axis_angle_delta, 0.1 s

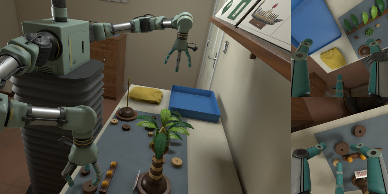R 327 -424 72, 0 0 -100, 70 72 0, 68, tips 0 -46 147, 35 20 146, -35 20 147. L 581 253 320, 0 0 -100, 0 -100 0, 142, tips 0 82 147, 71 -41 147, -71 -41 147. Base. Camera 570 -909 648, -12 89 -43, 98 18 10

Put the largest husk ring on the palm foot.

right position: -0.1 -0.6 -0.5; rotation: 0.14 0.16 -0.98 0.6; gripper: 6.8; thumb: 0.0 0.3 0.0; index: 0.0 0.0 0.0; middle: 0.0 0.0 0.0
left position: 0.0 0.0 0.0; rotation: -0.91 0.41 0.03 0.1
base: 0.0 0.0 0.0
